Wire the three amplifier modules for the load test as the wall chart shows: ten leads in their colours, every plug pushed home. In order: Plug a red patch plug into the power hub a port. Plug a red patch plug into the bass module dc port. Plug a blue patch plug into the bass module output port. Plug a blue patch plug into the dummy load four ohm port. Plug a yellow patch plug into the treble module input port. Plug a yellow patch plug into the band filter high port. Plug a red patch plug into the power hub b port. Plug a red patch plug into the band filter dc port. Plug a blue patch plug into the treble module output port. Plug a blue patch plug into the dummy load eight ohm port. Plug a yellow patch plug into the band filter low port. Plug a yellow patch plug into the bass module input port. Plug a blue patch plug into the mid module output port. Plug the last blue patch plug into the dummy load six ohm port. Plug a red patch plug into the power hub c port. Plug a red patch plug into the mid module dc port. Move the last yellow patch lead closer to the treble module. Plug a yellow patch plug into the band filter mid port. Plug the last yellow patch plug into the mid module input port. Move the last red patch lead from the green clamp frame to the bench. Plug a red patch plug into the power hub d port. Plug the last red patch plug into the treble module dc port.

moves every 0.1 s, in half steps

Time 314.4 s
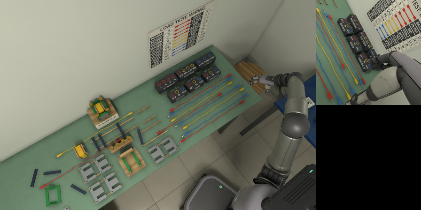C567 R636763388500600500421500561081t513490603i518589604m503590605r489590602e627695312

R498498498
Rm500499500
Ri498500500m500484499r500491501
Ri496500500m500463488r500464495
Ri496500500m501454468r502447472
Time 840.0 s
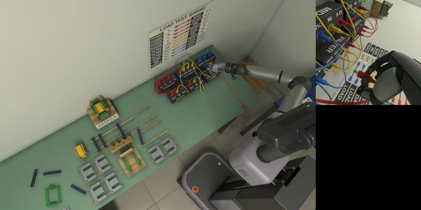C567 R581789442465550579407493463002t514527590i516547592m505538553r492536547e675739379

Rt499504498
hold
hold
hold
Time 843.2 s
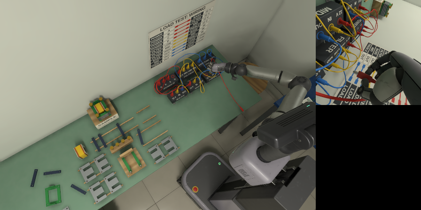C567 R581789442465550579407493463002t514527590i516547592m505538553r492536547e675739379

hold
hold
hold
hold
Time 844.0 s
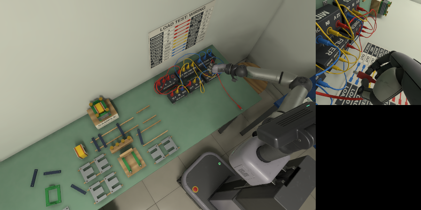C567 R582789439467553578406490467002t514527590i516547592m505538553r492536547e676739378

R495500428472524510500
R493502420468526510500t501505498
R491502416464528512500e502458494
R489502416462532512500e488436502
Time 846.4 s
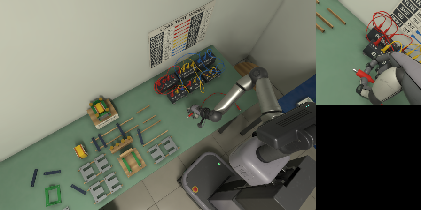C567 R551821369475597494447491584002t516528591i519546592m506537553r492536547e626740392

R457562439470524510500
R463558452478518508500i498490493e452564487
R472554464
R480546476492506504500t501508496i498493495
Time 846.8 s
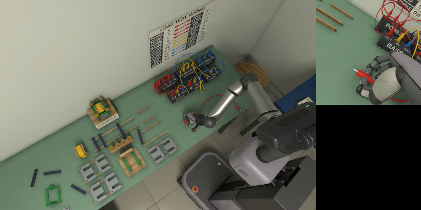C567 R546829362470594486455499589001t516528590i518546592m506537553r492536547e618749390

R484538484t501505498i499496498
R490526488t500503499i500498499
R494516492500500500500t499500500i501499500
Rt500498500i501500500
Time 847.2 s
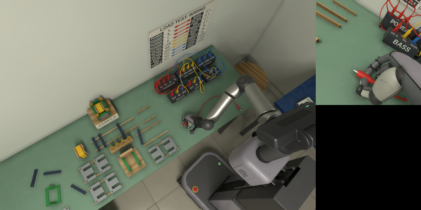C567 R544834360469594485456500590003t516527591i516547593m506537553r492536547e615754389

Rt501497500i501502500
Rt501496500i501503499
Rt499494501i500509499m500499502r500499502
Rt499497500i499508500m500500505r500499504
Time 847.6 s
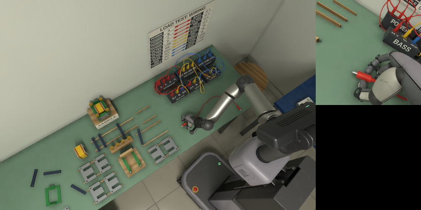C567 R544834360469594485456500590010t516522591i517551592m506537553r492536548e615754389

Rt498501500i498505500m500500505r500499504
R500490500m500500505r500499505
R504474500500498502500i498500500m500500505r500499504
R512460506498494508500r500499503
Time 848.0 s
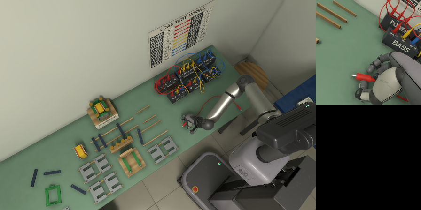C567 R544833360469594485456500590011t514523591i515556592m506537560r492534554e615753389

R522454512494486516500
R530454516492482522500m500500501r500500501
R534458518492480524500
R530468512494484520500
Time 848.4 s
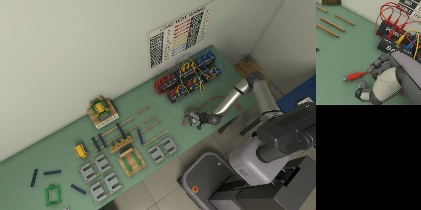C567 R548825363461589478448498585011t514523591i514556592m506537562r492534555e626749392

R518480506496490512500
R508490502
hold
hold
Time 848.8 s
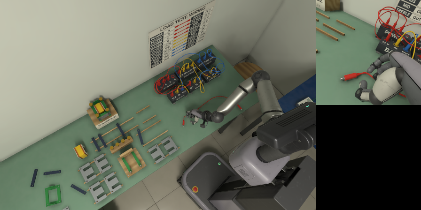C567 R550824363458588476445497584011t514523591i514556592m506537562r492534555e633748392

hold
hold
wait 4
R504484510498506494500
R510468520496512486500
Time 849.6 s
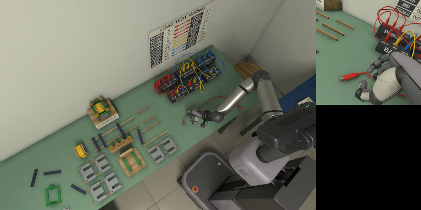C567 R550823364459588476446498584011t514523591i514556592m506537562r492534555e633747392

R520448530496522476500
R532436534494528470500e520436500
R540426533494532466500
R546424533492534464500
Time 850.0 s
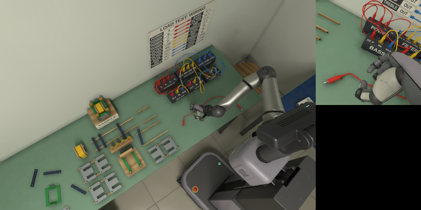C567 R555813370469593478460508591011t514523591i514556592m506537562r492534555e635738392

R550428529492534462500
R554434527492536462500
R560442523491536460500
R566452521491536460500
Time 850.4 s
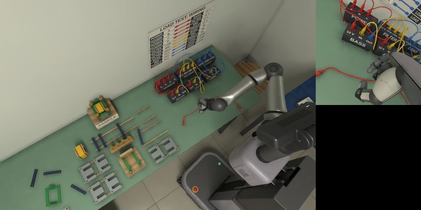C567 R563805374482596478478517596011t514523591i514556592m506537562r492534555e639729391

R574462519491536460500
R578472519492536462500
R582482519492536462500e526492494
R586492517491536460500e526498496
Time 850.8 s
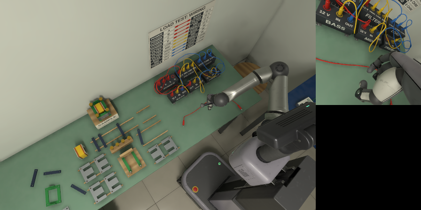C567 R577800378499597476504525597011t514523591i514556592m506537562r492534555e643724390

R590502517491536460500e528506498
R594510519491536460500
R596516521492536462500
R596518523492536462500
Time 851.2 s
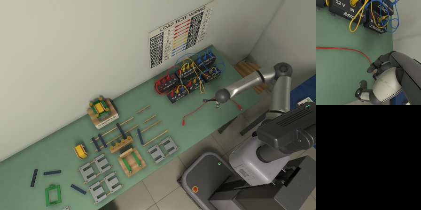C567 R592801381513594470528526593011t514523591i514556592m506537562r492534555e648726389

R596520525492536462500
R594522525493536460500
R590524527493536460500
R588528529491536460500
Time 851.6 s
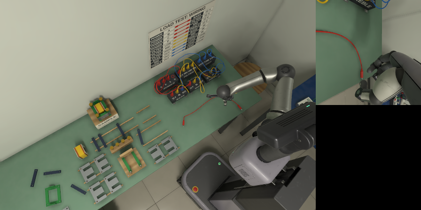C567 R606804385524590463547522585011t514523591i514556592m506537562r492534555e652728389

R584534529492536462500
R580540529492534462500
R574546527492534462500e484510506
R570552527494534462500
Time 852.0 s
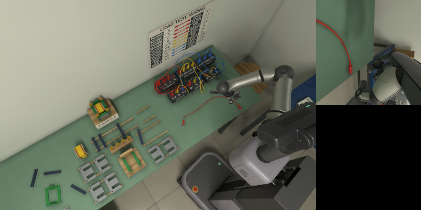C567 R620811390535581452568513572011t514523591i514556592m506537562r492534555e653731389

R564556525494534464500
R560558523494534466500
R550556519494528470500
R540548513496524474500
